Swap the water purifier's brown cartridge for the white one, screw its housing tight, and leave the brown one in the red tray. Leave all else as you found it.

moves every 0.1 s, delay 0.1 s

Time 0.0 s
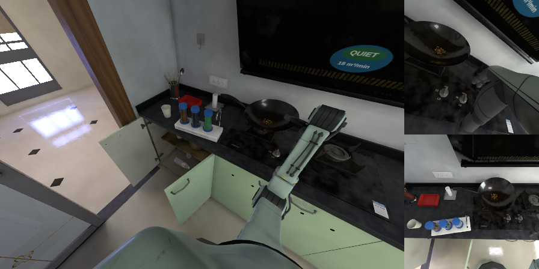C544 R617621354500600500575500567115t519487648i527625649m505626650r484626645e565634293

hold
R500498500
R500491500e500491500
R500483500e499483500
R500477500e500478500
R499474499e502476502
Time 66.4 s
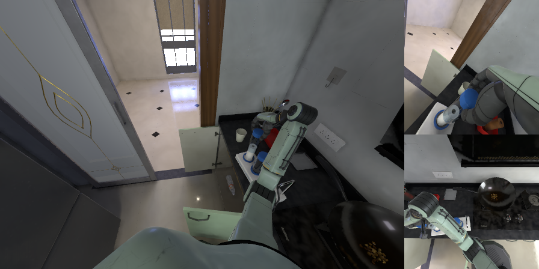C544 R579628380499600508478492597050t520521649i531590650m508591650r486551568e557635298

R499533499
R499526500
R500519500
R500513500
R500509499
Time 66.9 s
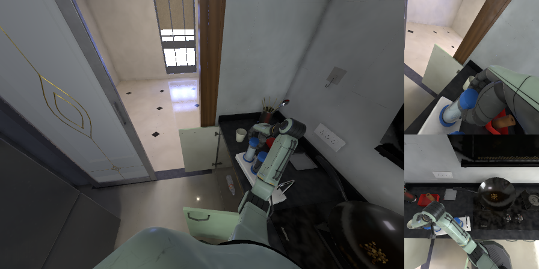C544 R579644380498600508478492597050t520521649i531590650m508591650r486551568e553643291

R500504500
R500504500t502524495i498487497m501489497r500501500
hold
hold
R500504500501507501500t502527494i498486497m500487496
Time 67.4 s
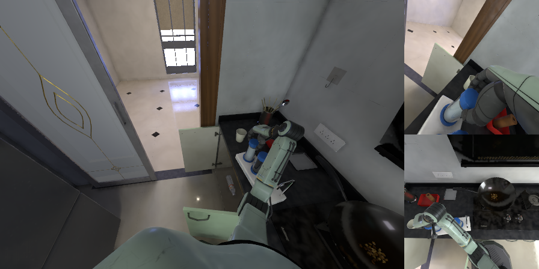C544 R579646380499600509478491597050t519522649i531590650m509591650r486552567e552644291

R500503500502515501500i498485497
R499504500501523500500t503528494m499486496
R498501501500530500500
R499501500500534500500
R499501500501535500500
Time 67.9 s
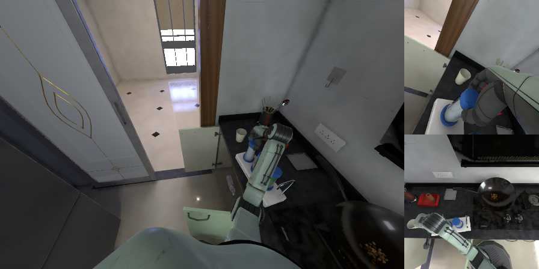C544 R579647380501600509518491598049t519522649i531590650m508591649r486552568e546649288

R499501500500535499500
R500501500500535499500
R500501500500535499500
R500501500500535499500
R500501501500535499500
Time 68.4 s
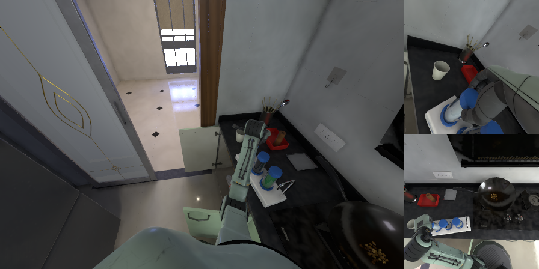C544 R579647380507600507575490566049t520522649i531590650m508591649r486552568e535651291

R500501501500534499500
R500501500500534499500
R501501500499533499500
R500500501499525499500
R500501500500517500500t501521496i498489498m500490498
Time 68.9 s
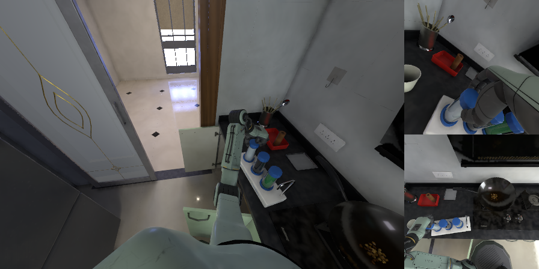C544 R579647380510600501599490509049t520521649i531590650m508590649r486552568e528643302

R500501500500510500500t500507499i499496499m500497499
R500501500499505499500t500499500i500501500m500501500
R500500500
R500500500500497500500i500501500m500501500
R500500499500487501500t500499500
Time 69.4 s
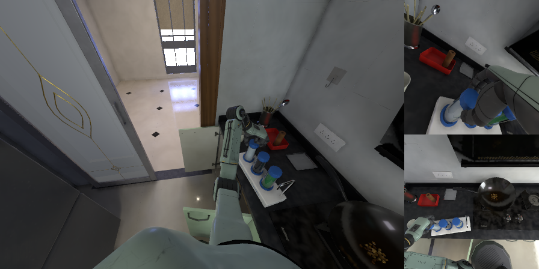C544 R578647380510599499599490496053t520519649i531592650m508592650r486552568e528639306

R501499499500478501500t500497500i500503500m500503500
R501499499500468501500t500494500i500506500m500506500r500498503
R500499499500459502500t500496500i500505500m500505500r500499506
R501500499500457502500m500502500r500499506
R502500499500458502500t499500500r500499507
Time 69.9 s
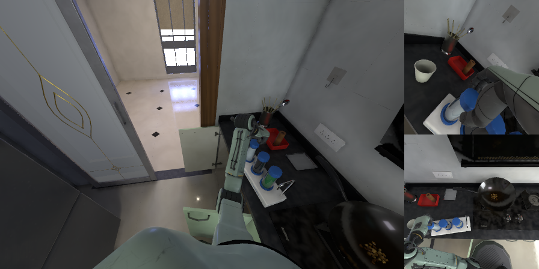C544 R578647380507600503586493550064t520514649i531597650m508598650r487550572e531647297

R501500500500460502500r500499505
R500499500500460502500r500498505
R501500500499459501500
R501500500499457501500
R501499500499455502500
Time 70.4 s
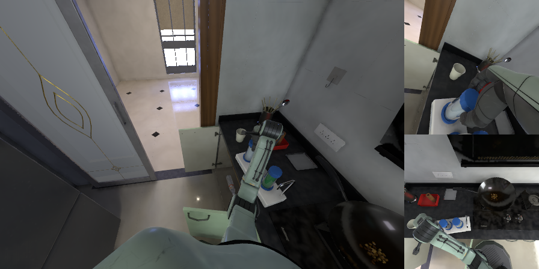C544 R579647380503600504525496597064t519514649i531598650m508597650r487548580e542649291

R501499501499454502500
R501499501498454501500
R501499500498455500500
R500499500499462500500
R500499500499471501500
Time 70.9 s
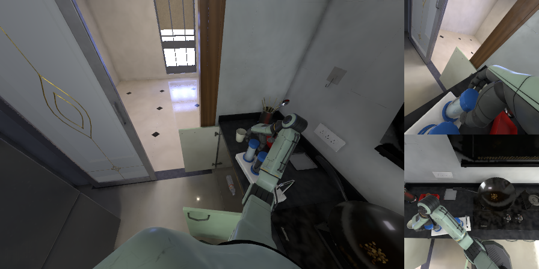C544 R579647380501600501443500582064t519514649i531598650m508597650r487548580e557637297

R500499500499481501500t500504500i500496500m500496500
R500499500500490500500t500505500i500495500m500495500
R500499500500496500500t500505500i500495500m500495500
Rt500504500i500495500m500495500
Rt500499500i500496500
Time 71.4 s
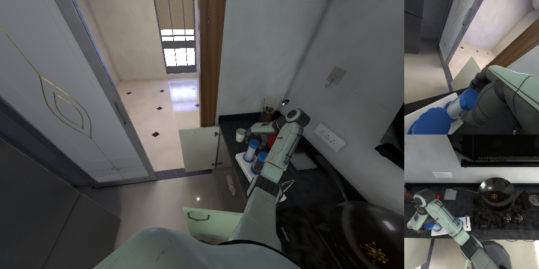C544 R579647380500600500424500565054t519519649i531593650m508592650r487548580e561629302

Rt501510499i499496500m500496499r500501498
Rt502522496i499492498m500491497r500500496
R500501499500506500500t502529494i499489498m500488497
R500500500500516500500t502525495m500490497r500500496
R500500500500528500500i499488498m500488497r500500497
R499501500500538500500t502521496i499489498m500489497r500500497
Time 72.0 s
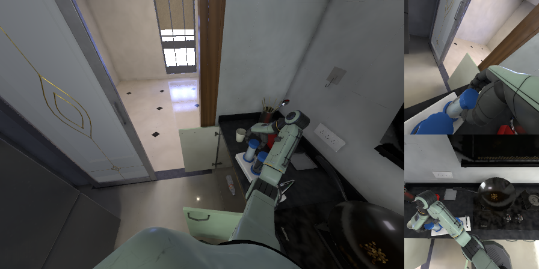C544 R579647380500600500437500577050t519521648i531590650m508590649r487548575e560631300

R499501500500543500500t502518497i499491499m499490498r500501497
R500501500500545500500t502517497i498492499m499491498r500501497
R500501500500545499500t502516497i498493499m500492498r500501497
R500501500500545499500t502515498i499493499r500501497
R500501500499545499500
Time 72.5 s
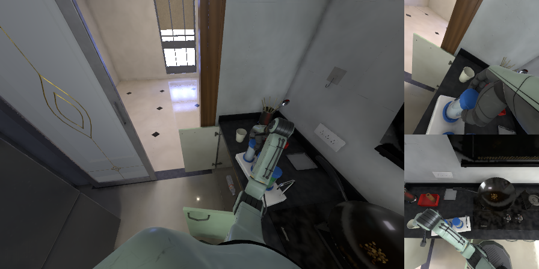C544 R579647380500600501515499599050t519521648i531590650m508590649r487550570e548645293

R500501500499545499500t501514498r500501498
R500501500499545499500m500493499r500502499
R500501500499545499500
R500501500499546500500
R500501500499543500500
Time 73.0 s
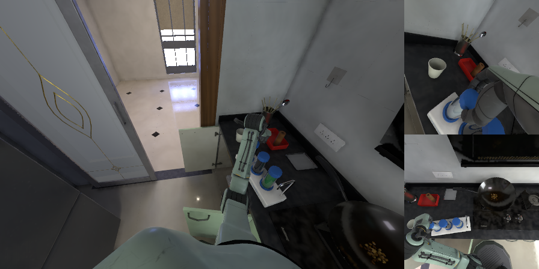C544 R579647380499600501585500553050t520521648i531590650m508591650r487552567e536646297

R499501500499533499500t501513498i499494499
R499500500499523499500t501509499i499496500m500496499
R500500500499513500500t500502500i500499500m500499500
R500500500499506500500t500499500i500501500m500501500
R500500500499501500500
